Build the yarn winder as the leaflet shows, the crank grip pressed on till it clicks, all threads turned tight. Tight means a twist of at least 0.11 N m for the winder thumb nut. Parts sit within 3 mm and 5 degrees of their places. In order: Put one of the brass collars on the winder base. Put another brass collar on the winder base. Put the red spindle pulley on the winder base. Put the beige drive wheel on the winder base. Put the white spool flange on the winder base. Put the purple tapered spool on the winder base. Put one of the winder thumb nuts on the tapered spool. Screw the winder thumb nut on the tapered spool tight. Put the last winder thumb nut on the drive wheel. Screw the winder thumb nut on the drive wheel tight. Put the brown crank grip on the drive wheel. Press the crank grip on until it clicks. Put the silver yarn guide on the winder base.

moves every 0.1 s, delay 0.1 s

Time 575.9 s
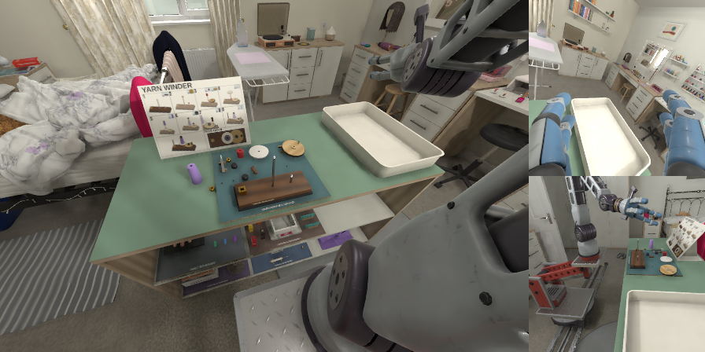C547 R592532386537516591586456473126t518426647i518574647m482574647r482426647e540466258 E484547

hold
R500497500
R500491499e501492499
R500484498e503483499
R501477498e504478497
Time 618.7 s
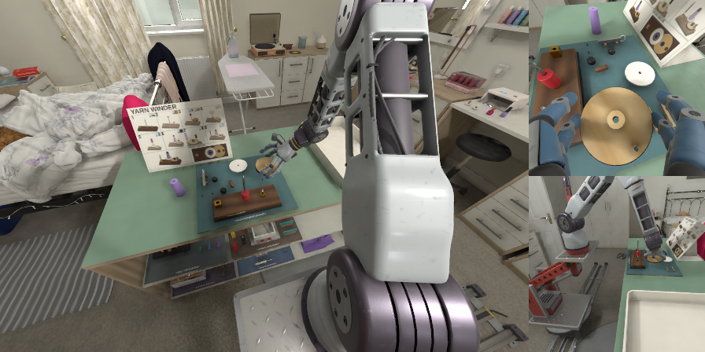C547 R501631387429570507505496600111t518436646i518564646m482558648r482439648e544502341 E484547

R492489455496515497500
R492494455497513497500
R492499456498511498500
R494506465498508499500
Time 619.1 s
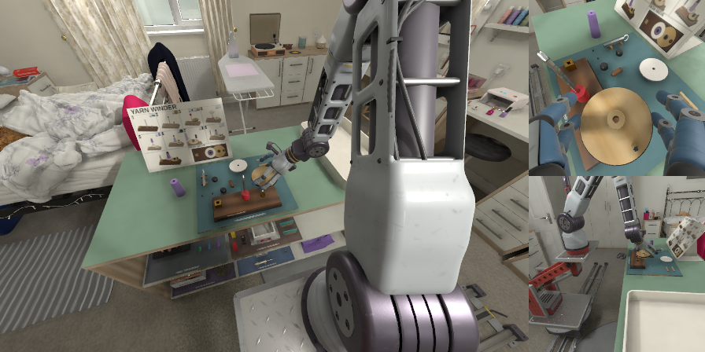C547 R497629368435574517525499597111t518436646i518564646m482558648r482439648e539491331 E484547

R496509475499505499500
R498508488499502499500
R499502496
R500500500500500500500
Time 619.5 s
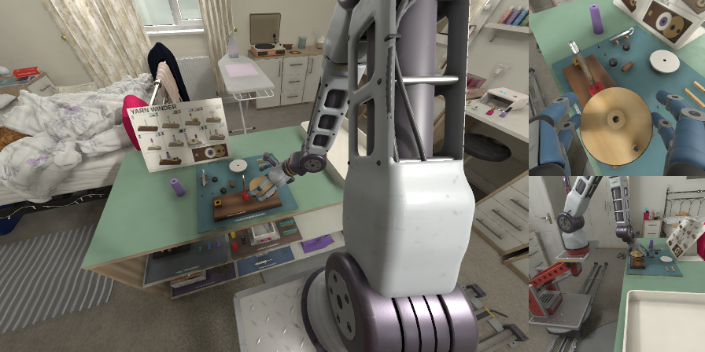C547 R496631361436575520530500596111t518436646i518564646m482558648r482439648e537492331 E484547

hold
hold
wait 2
R499500500
hold
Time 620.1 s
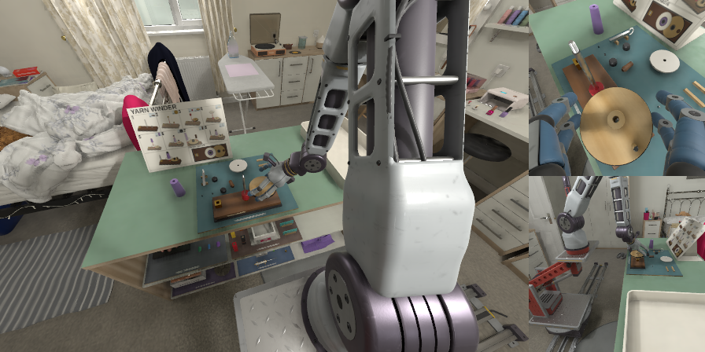C547 R496631361436574520530500595111t518436646i518564646m482558648r482439648e537492331 E484547

R499500500
hold
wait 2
R500502501500502500500
R501506501500503500500
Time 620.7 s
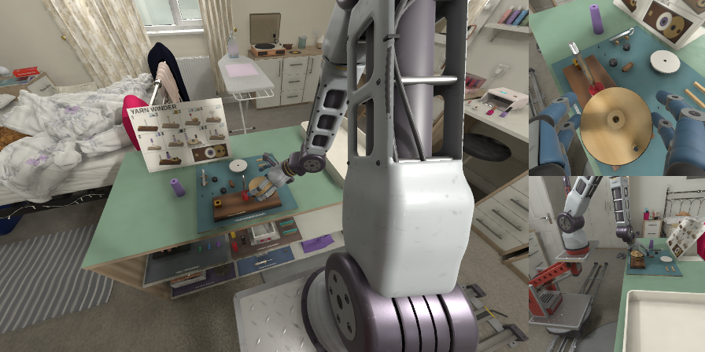C547 R496631362436574520530500595111t518436646i518564646m482558648r482439648e537492331 E484547

R501508500
R500509500500501500500
R500510500
R500512501
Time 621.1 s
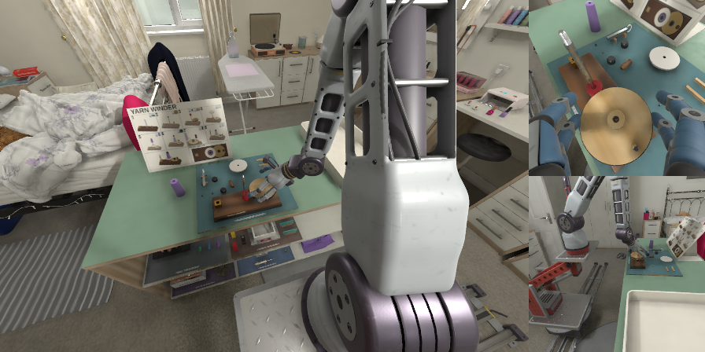C547 R496635362437574522533500595111t518436646i518564646m482558648r482439648e537495335 E484547

R500511500
R500510500
R500508500
R500508500
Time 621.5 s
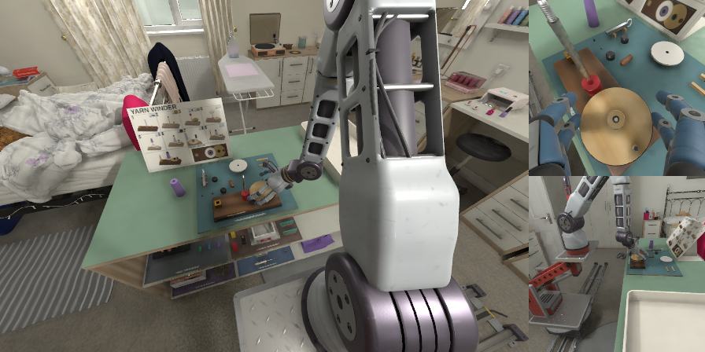C547 R496639362437574522533500595111t518436646i518564646m482558648r482439648e536498338 E484547

R500504500
hold
hold
hold
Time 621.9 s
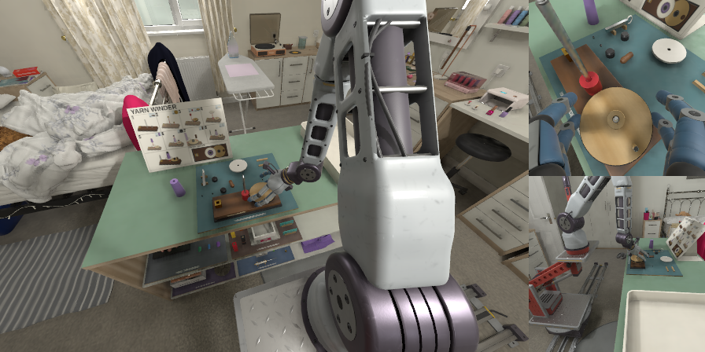C547 R496641362437575522533500595112t518436646i518564646m482558648r482439648e536500339 E484547

Rt500496501i500503501m500503501r500498501
Rm500501502r500500502
Rt500496500i500503500r500501502
Rt500497500i500504500m500503501r500500502
Rm500507499r500497501
Rt500498500m500509498r500493499
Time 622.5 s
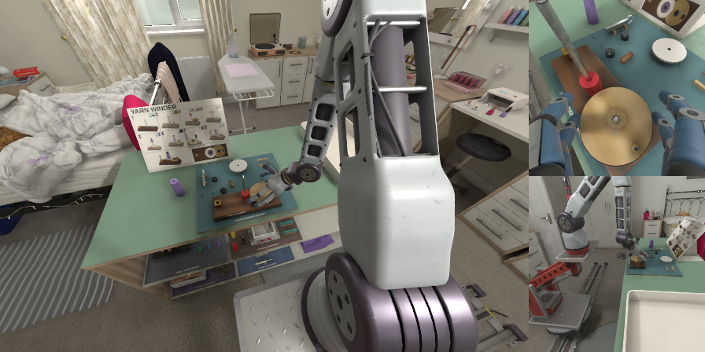C547 R496641362437575522533500595124t518430647i518570647m482563650r482436650e536500339 E484547

Rm500507498r500494498
Rm500505498r500496498
Rr500498498
hold
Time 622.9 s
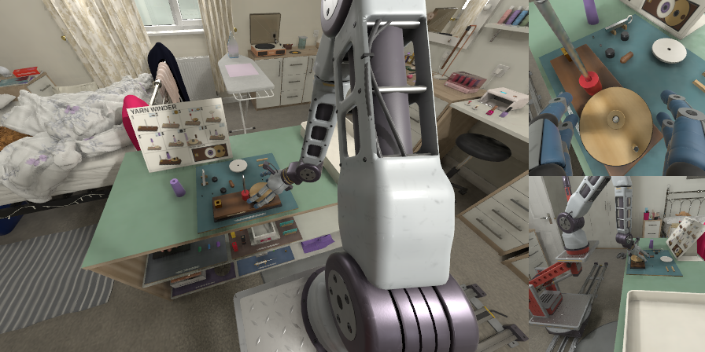C547 R496641362437575522533500595125t518429647i518571647m482570648r482430648e536500339 E484547

hold
R500486501t500502500i500499500
R501470501t500505500i500496500m500497500r500504500
R503457502i500496500
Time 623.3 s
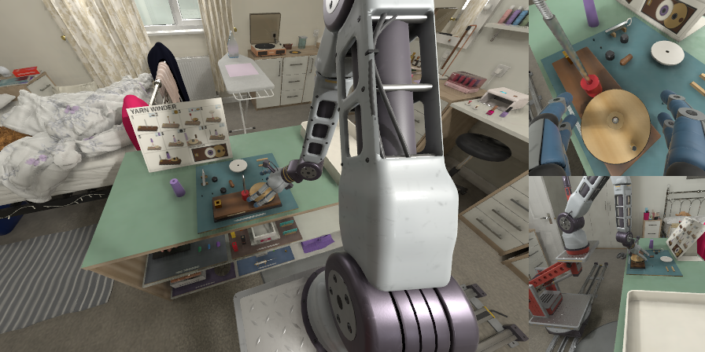C547 R496637362437574522533500595123t518430647i518570647m482570647r482430647e536498338 E484547

R503452504t500504500i500496500m500497500r500504500
R502448507t500501500i500501500r500499500
R499450511500501500500t500505501i500490502m500491502r500510502
R492461522500503501500t500498499i500500499m500501499r500500499
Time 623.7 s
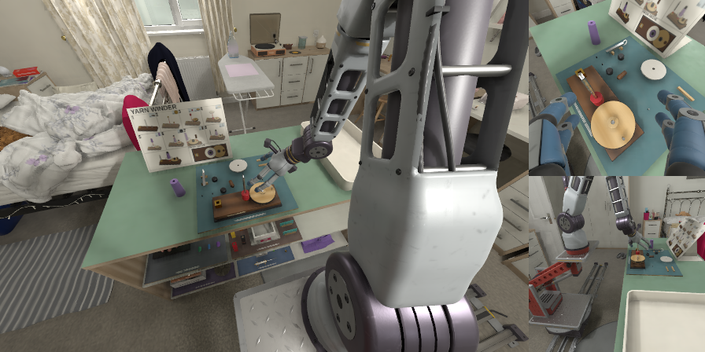C547 R497614365437575523533500594113t518435647i518565647m482565648r482435647e538480314 E484547

R484474533500506501500t500499500i500499500m500500499r500501500
R478492540500508500500t500508501i500489501m500489501r500511501
R474506541500509500500t500500499i500502499m500500499r500498499
R473518542500510500500t500498499
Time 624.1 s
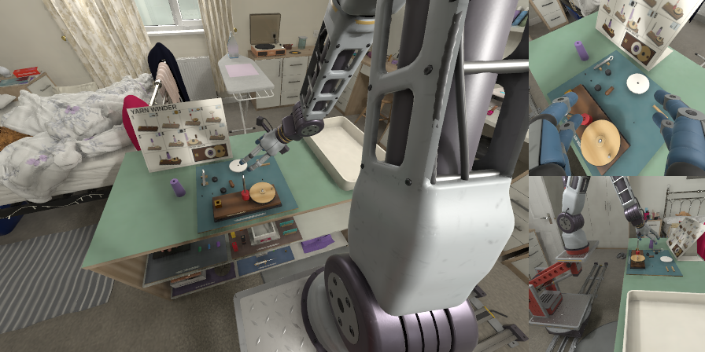C547 R490608379439575528542500591103t518439648i518558648m482559648r482442648e535479312 E484547

R474522539500511500500t500495499
R475526537501512501500
R476529535501512501500i500501500r500499500
R477534532500511500500
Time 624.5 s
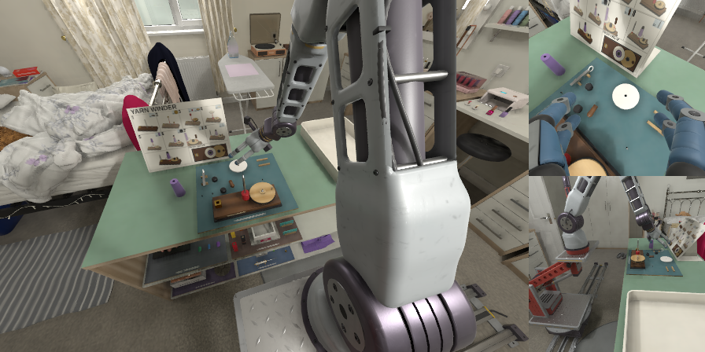C547 R478620398445574538558501582114t518435647i518565646m482565646r482435646e524491328 E484547

R477537529500510500500
R479540525501509500500
R481539521501508500500
R485533516501505499500
